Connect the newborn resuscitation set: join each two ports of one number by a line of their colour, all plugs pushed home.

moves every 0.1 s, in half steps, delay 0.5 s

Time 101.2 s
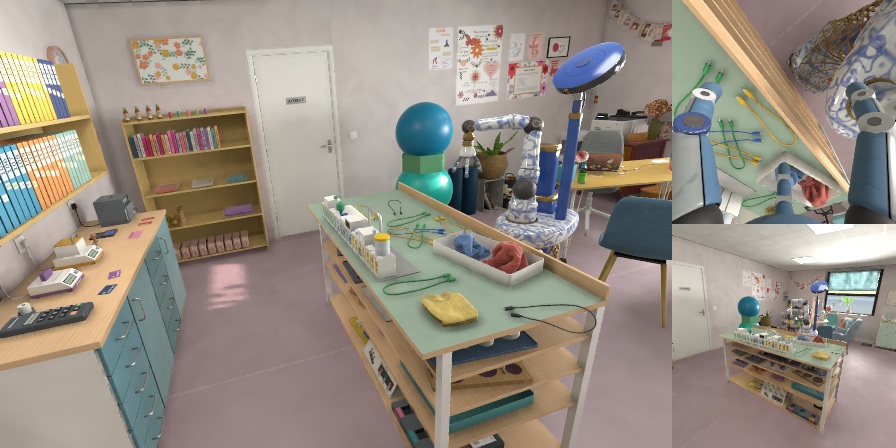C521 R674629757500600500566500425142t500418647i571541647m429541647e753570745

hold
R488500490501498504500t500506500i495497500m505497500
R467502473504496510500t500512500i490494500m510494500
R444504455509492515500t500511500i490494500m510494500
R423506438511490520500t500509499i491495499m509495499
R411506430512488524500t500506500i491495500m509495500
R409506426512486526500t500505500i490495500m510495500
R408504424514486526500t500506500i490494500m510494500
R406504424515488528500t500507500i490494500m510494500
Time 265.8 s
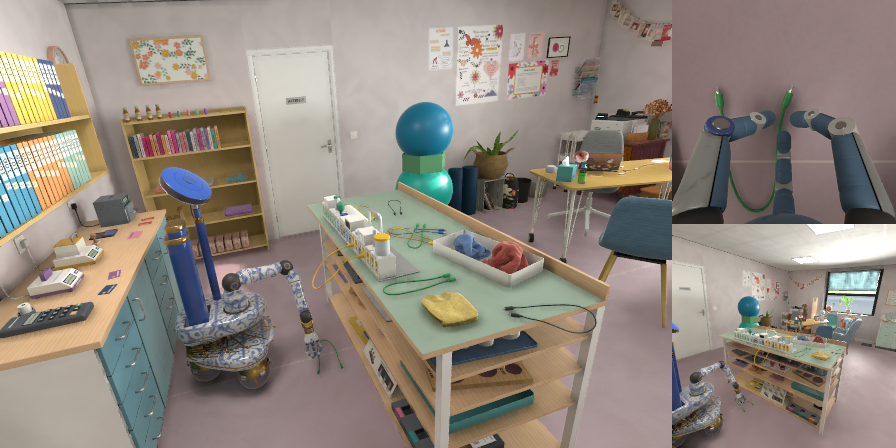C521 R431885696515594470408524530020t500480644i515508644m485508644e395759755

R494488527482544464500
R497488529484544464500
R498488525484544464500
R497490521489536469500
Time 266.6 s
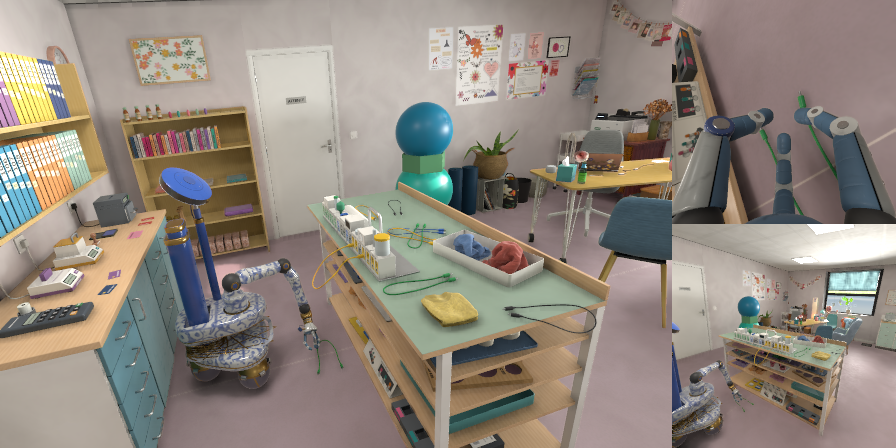C521 R429878708519565427467575558029t500477646i519511647m480511647e391759762

hold
R502504500
R502514500e500516500
R500524500e498524502
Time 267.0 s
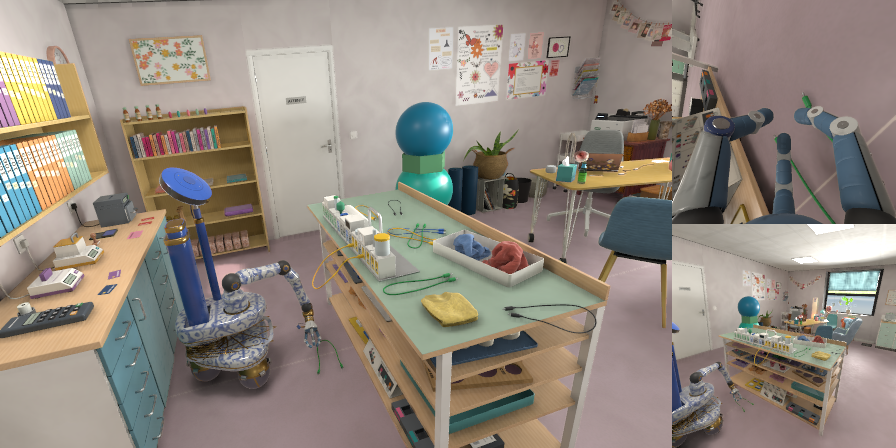C521 R429876710515558420488581557029t500477646i519511647m480511647e389764763

R500524500e502526500
R500514500e500512500
hold
hold
hold
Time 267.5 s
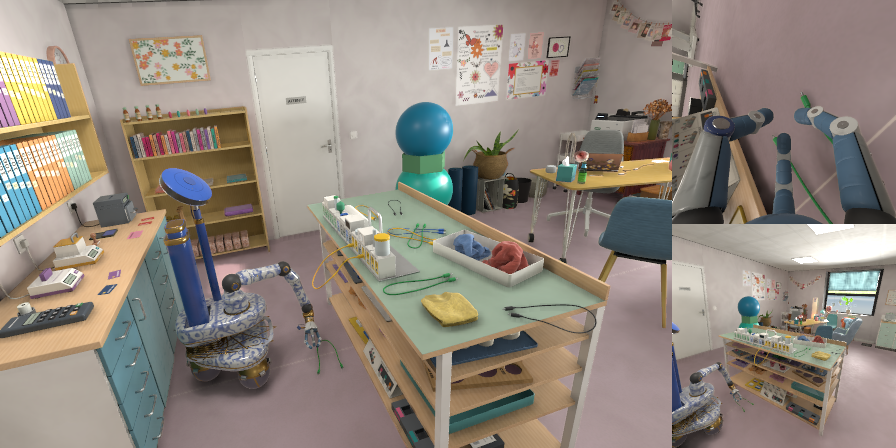C521 R429879710515558420487581557029t500477646i519511647m480511647e389765763

B505500500
B516501500
B527501500
B533501500
B534501500
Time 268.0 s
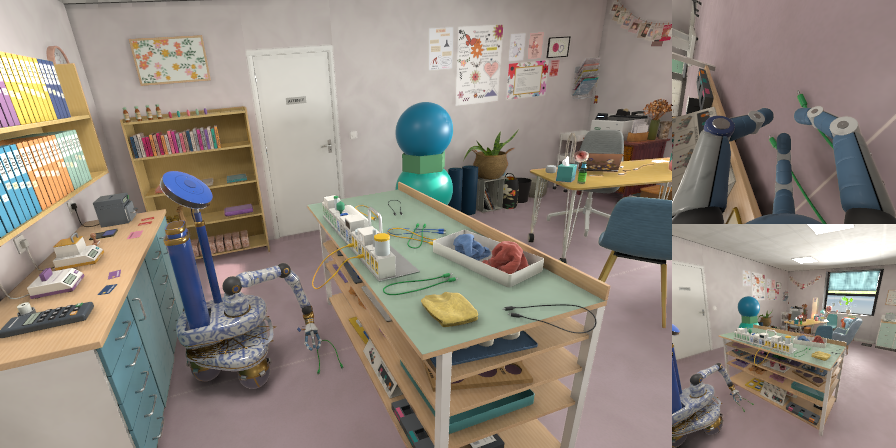C521 R429881710515559420487581557029t500477646i519511647m480511647e389769763

B529501500
B518500500
B507500500
hold
